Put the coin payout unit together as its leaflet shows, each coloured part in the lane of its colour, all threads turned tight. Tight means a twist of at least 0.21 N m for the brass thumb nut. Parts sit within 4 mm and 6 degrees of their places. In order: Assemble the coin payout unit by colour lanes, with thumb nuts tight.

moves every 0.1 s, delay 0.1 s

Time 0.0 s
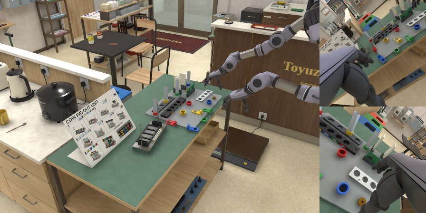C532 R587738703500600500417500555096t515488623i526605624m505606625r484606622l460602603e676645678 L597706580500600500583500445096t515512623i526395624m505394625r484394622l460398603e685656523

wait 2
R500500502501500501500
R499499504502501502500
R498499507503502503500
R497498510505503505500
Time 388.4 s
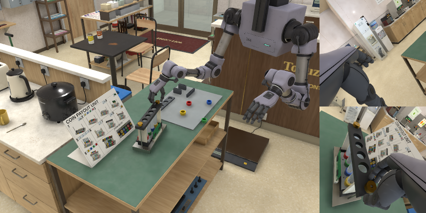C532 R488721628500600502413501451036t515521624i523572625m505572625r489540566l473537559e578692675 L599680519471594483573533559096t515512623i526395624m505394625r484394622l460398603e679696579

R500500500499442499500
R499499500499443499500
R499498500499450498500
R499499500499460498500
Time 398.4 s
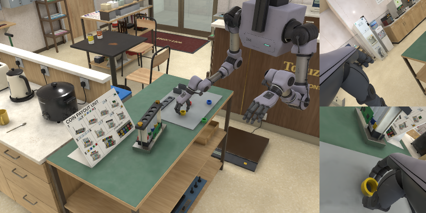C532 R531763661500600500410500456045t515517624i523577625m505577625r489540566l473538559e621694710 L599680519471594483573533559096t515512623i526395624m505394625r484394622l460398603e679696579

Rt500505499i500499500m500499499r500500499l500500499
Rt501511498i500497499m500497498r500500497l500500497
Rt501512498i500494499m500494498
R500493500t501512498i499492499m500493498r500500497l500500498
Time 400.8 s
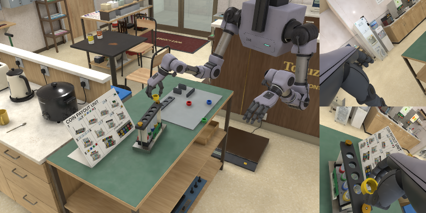C532 R484706616501600500408501461034t515523624i523571625m505571626r488542556l472539552e573687660 L599680519471594482573534559096t515512623i526395624m505394625r484394622l460398603e679696580

R499525499
R500513501
R500506501
hold
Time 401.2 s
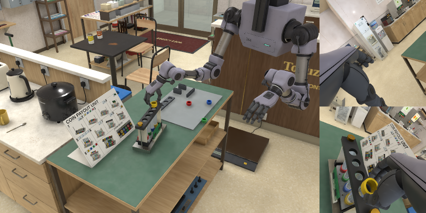C532 R483716614500600500408500461034t515523624i523571625m505571626r488542556l472539552e574687661 L599680519471594483573533559096t515512623i526395624m505394625r484394622l460398603e679696580

hold
hold
R500501500500501500500
R500503500
R500504501499501501500
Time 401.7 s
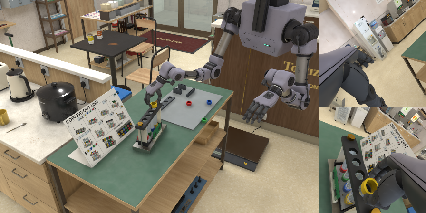C532 R483716614500600500408500461034t515523624i523571625m505571626r488542556l472539552e574687661 L599680519471594483573533559096t515512623i526395624m505394625r484394622l460398603e679696579

R500504501
R500504501
R500504500
R500503500
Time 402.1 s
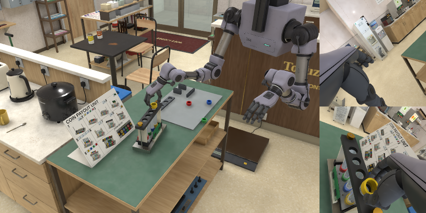C532 R483718614499600499407499462034t515523624i523571625m505571626r488542556l472539552e575688661 L599680519471594483573533559096t515512623i526395624m505394625r484394622l460398603e679696579

R500502500
R499502500
R500502500
R500502500
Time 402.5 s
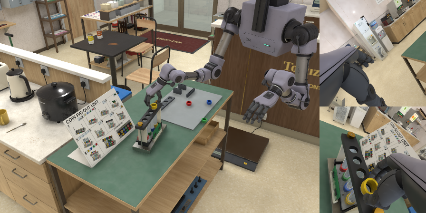C532 R483719614499600499407499462034t515523624i523571625m505571626r488542556l472539552e575688661 L599680519471594483573533559096t515512623i526395624m505394625r484394622l460398603e679696579

R500503500
R500504500
R500505500
hold
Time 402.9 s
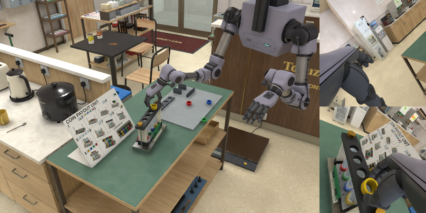C532 R483720614499600499407499463034t515523624i523571625m505571626r488542556l472539552e575688662 L599680519471594483573533559096t515512623i526395624m505394625r484394622l460398603e679696579

R500502500
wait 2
Rt501510498i500495499m500495498l500501499
Rt500503500i500498500m500498500l500501500
Rt500499500i500501500m500501500l500499500
Rl500499501
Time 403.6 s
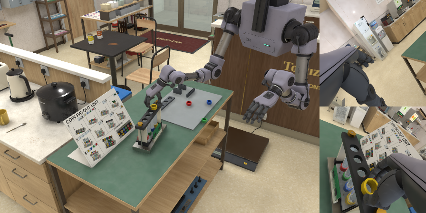C532 R483721614499600499407499463035t515522624i523572626m505571626r488542556l472540551e576688662 L599680519471594483573533559096t515512623i526395624m505394625r484394622l460398603e679696579

Ri500501500m500501500
Rt500499500i500501500m500501500
Rt500497500i500503500m500503500
Rt500493500i501507500m500507500r500499503l500499502
Rt500491500m500507500r500499505l500499504
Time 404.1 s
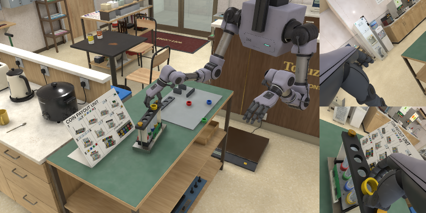C532 R483721614499600499407499463041t515519624i523575626m505575626r488542556l472539552e576688662 L599680519471594483573533559096t515512623i526395624m505394625r484394622l460398603e679696579

Rr500498506l500499505
Rt500498500r500499505l500499505
Rt500501500r500499504
Rr500500503l500500502
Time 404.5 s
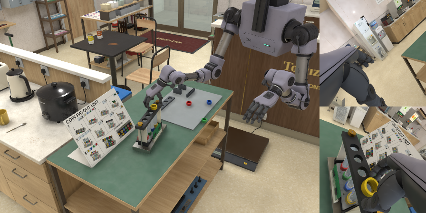C532 R483721614499600499407499463053t515512624i523580626m505580626r489540563l473538558e576688662 L599680519471594483573533559096t515512623i526395624m505394625r484394622l460398603e679696579

hold
hold
R500499500
R500497500
R500489500
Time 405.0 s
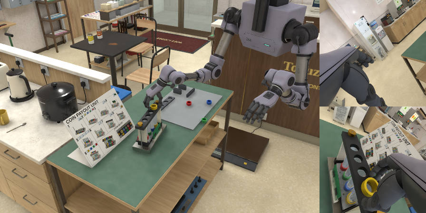C532 R483721614499600499407499463052t515513624i523580626m505581626r489540566l473538559e576688662 L599680519471594483573533559096t515512623i526395624m505394625r484394622l460398603e679696579

R500480502500501500500
R502476512500505500500
R504480523500509500500
R506488529501511499500
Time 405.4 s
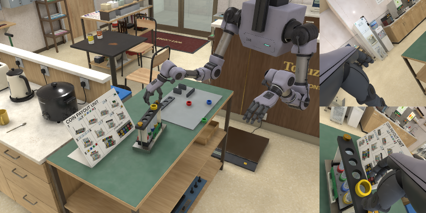C532 R483713617499600499406499467052t515513624i523580626m505581626r489540566l473538559e575688662 L599680519471594483573534559096t515512623i526395624m505394625r484394622l460398603e679696579

R505493526501510499500
R502496516
R501499506500502500500
hold
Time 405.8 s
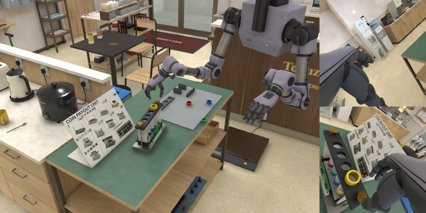C532 R485711626499600500403499477052t515513624i523580626m505581626r489540566l473538559e576690667 L599680519471594483573533559096t515512623i526395624m505394625r484394622l460398603e679696579

hold
hold
B496505493
B490513482
B483523467
